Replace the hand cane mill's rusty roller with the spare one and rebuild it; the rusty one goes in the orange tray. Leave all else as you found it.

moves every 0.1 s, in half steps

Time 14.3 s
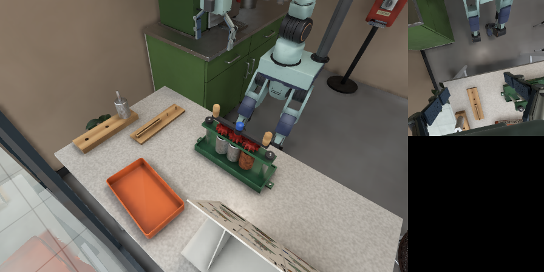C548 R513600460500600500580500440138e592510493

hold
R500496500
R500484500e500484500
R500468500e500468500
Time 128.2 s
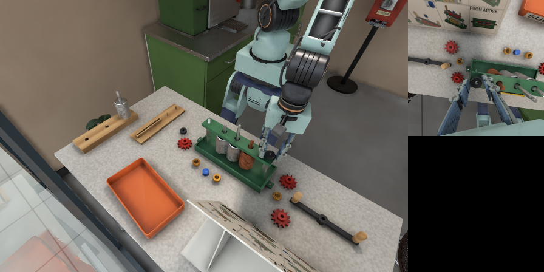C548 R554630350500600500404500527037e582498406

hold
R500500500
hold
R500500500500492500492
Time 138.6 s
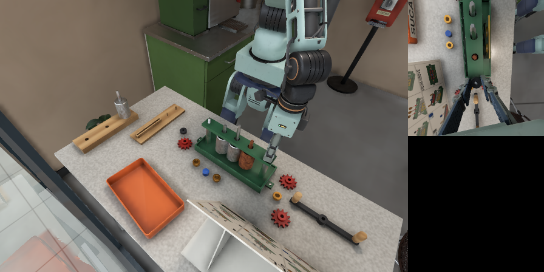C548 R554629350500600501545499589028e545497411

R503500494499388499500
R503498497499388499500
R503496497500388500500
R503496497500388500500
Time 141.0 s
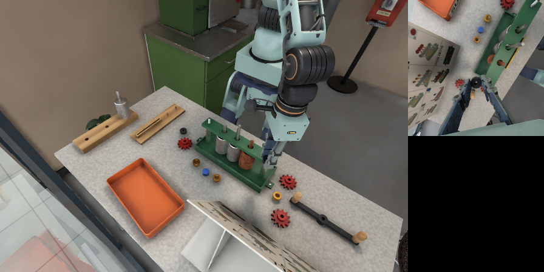C548 R548622339500600501497499600028e538500409

R479538468500606500500
R481544466500606500500
R481550466499606501500
R480554469499606501500
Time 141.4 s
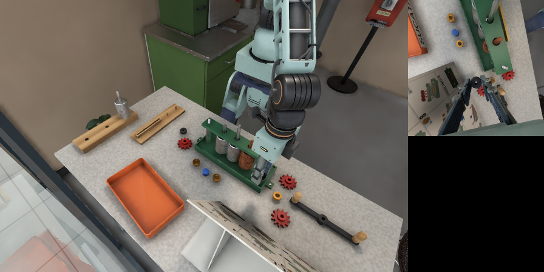C548 R544633331500600501577499564028e542507399

R482562471497606500500
R482568474497606500500
R486576478499606501500
R488578481499602501500
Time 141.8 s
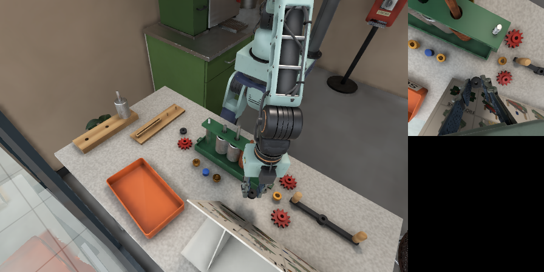C548 R540648326500600501599500489028e547516388

R494572487499588501500
R497560494497566500500
R499544499497536500500
R499530501
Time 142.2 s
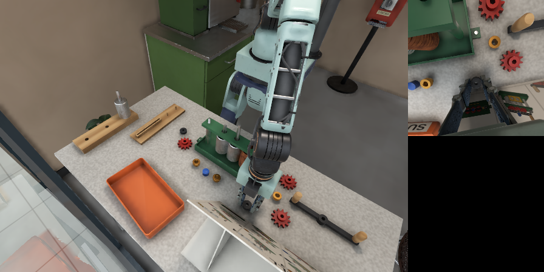C548 R539662324500600500582500443028e550525381

R500514500
hold
R500502500
hold
R500502500501500499516
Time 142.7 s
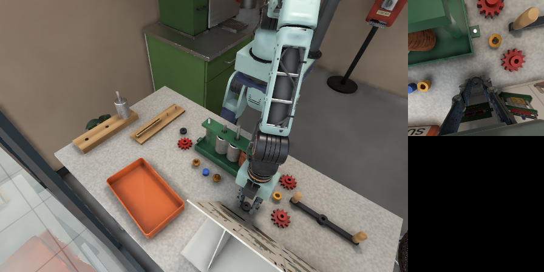C548 R539663324500600500582500442028e550526381

hold
R500498500
R500480500
R501460501500502500516
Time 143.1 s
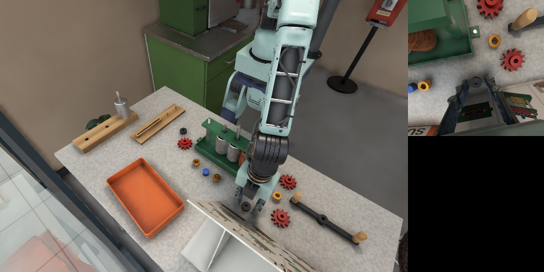C548 R539662324500600500582500442044e550526381

R500438503500510500500
R500420506500522500500
R498404515500532500500
R496396525500540500500
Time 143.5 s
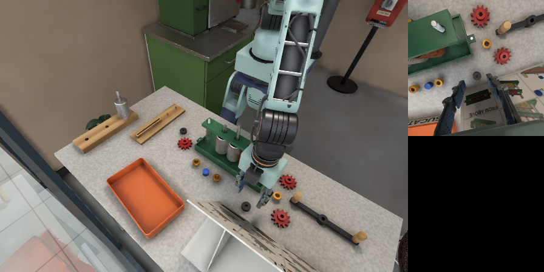C548 R538645325500600500572500431060e553514388

R494394538501546499500
R492400551501552499500
R490410563503558500500
R490418576503564500500
